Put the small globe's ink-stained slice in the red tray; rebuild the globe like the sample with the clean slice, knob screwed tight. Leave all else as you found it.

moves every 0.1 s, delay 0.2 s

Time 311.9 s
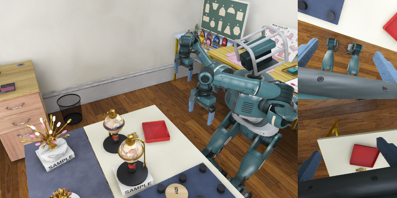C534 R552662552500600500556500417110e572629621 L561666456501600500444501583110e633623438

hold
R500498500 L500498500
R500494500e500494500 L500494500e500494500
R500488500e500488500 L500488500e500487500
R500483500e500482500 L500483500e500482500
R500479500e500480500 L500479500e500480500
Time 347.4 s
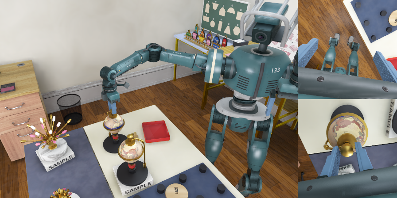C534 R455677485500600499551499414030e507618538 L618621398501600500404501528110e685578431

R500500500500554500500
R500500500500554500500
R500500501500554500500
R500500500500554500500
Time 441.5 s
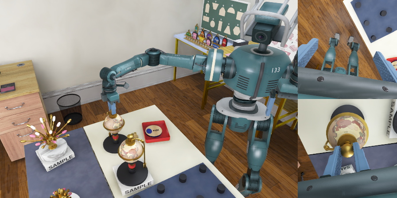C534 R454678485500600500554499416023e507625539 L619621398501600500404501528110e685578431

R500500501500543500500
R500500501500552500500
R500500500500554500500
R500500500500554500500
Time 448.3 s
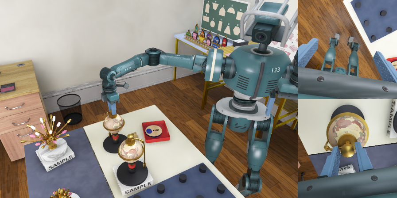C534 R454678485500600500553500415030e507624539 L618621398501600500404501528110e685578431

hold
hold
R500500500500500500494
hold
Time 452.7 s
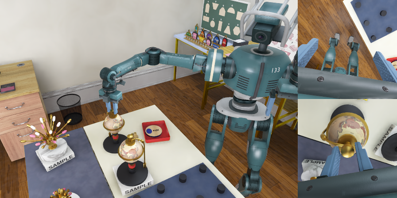C534 R454678485500600499588500453030e507623539 L618621398501600500404501528110e685578431

R500500500500452500500
R500500500500450500500
R500500500500450500500
R500500500500450500500
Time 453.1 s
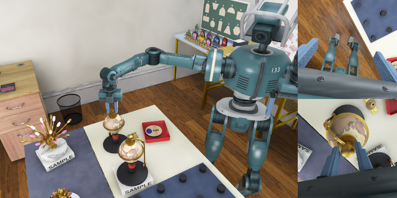C534 R454678485500600499599500511030e507623539 L618621398501600500404501528110e685578431

R500500500500450500500
R500500500500450500500
R500500500500450500500
R500500500500450500500
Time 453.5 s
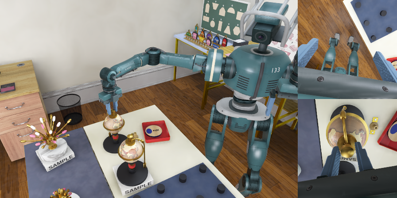C534 R454678485500600499564500577030e507623539 L619621398501600500404501528110e685578431

R500500500500450500500
R500500500500450500500
R500500500500450500500
R500500500500450500500
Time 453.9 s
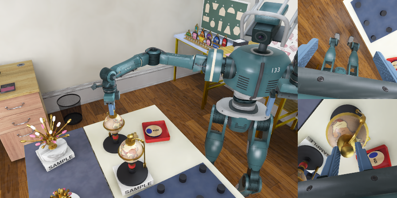C534 R454678485500600499493501600030e507624539 L619621398501600500404501528110e685578431

R500500500500450500500
R500500500500450499500
R500500500500450499500
R499500500499450500500
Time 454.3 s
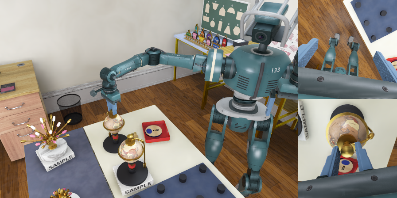C534 R454678485500600500426501567030e507624539 L619621398501600500404501528110e685578431

R500500500499450500500
R500500500500450500500
R500500500500450500500
R500500500500454500500
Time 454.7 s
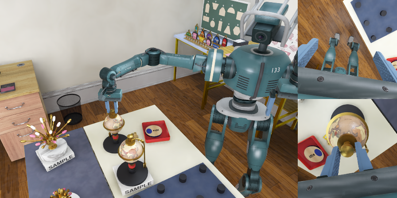C534 R454678485501600499400501498030e507624539 L619621398501600500404501528110e685578431

R500500500500471500500
hold
hold
R500500500500500500494
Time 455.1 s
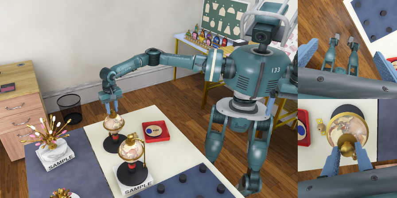C534 R454678485501600500415500447030e507624539 L619621398501600500404501528110e685578431

hold
R500500500500500500494
R500500500500500500494
hold
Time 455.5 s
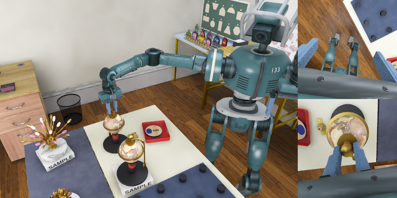C534 R454678485501600500416500446024e507624539 L619621398501600500404501528110e685578431

R500500500500500500494
R500500500500504500500
R500500500500521500500
R500500500500540500500
R500500500500549500500
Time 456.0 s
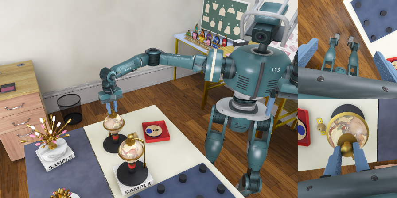C534 R454678485501600500414501448023e507624539 L619621398501600500404501528110e685578431

R500500500500550500500e499502500
R500500500500550500500
R499500500500550500500
R499500500500550500500
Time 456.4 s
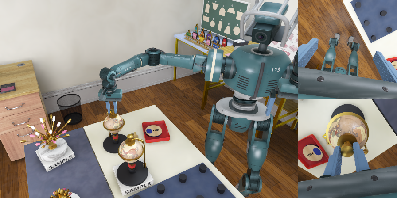C534 R454678485501600499401501513023e507624539 L619621398501600500404501528110e685578431

R499500500501550500500
R499500500501550500500
R499500500500550500500
R499500500501550501500
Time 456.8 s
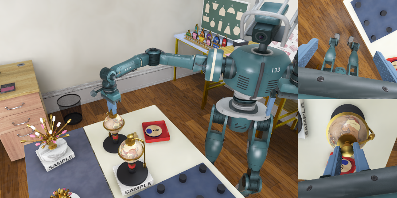C534 R455678485501600499437501578023e507625539 L619621398501600500404501528110e685578431

R500500500500485500500
hold
hold
hold
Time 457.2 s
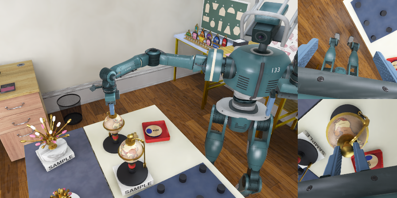C534 R454678485501600499474501597023e507625539 L618621398501600500404501528110e685578431

hold
R500500500500504499500
R500500500500508499500
R500500500500510500500
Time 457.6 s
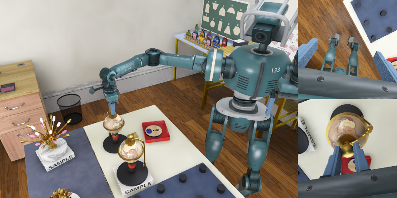C534 R454678485501600500458501591023e507625539 L618621398501600500404501528110e685578431

R500500500500509500500
R500500500500506500500
hold
hold
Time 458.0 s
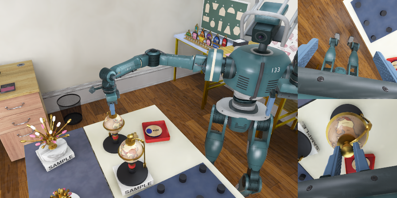C534 R454678485501600500469501595023e507626538 L618621398501600500404501528110e685578431

R500500500500501500523
hold
hold
hold
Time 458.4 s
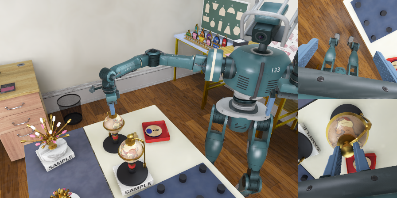C534 R454678485501600500471501596028e507625538 L618621398501600500404501528110e685578431

hold
hold
R500499500500500500520
R500494500
R500488500
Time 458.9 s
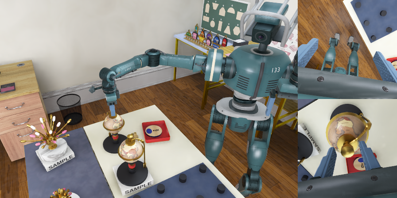C534 R454678485501600500472501596046e507625538 L619621398501600500404501528110e685578431

R500478500
R502469500
R510466502
R520469505
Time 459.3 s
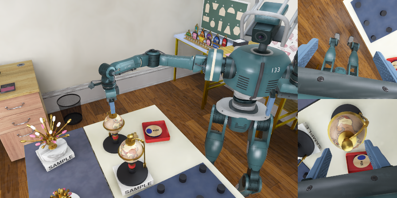C534 R454671485501600499472501596066e506626538 L618621398501600500404501528110e685578431

R532477509
R540487511499500500500
R542493512
R538495511
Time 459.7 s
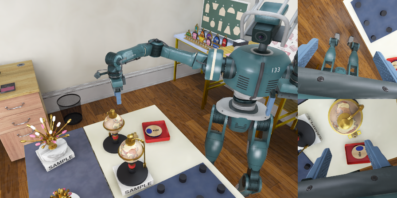C534 R465659488500600500471500596066e510614544 L619621398501600500404501528110e685578431

R528497508
R518498505500500499500
R509499502
hold
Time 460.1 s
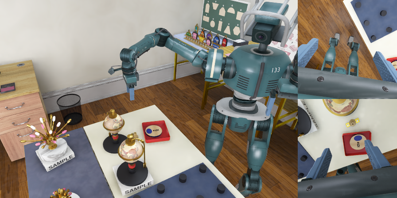C534 R479657492500600499471501596066e518603556 L619621398501600500404501528110e685578431

hold
hold
hold
hold
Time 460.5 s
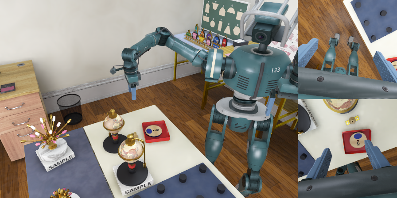C534 R481657492501600499472501596066e519602557 L618621398501600500404501528110e685578431

hold
hold
hold
hold
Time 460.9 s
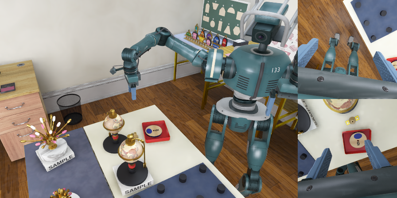C534 R481657492501600499472501596066e519602557 L618621398501600500404501528110e685578431

hold
hold
hold
hold
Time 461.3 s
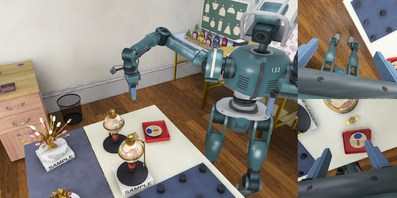C534 R481657492501600499472501596066e519602557 L619621398501600500404501528110e685578431

done
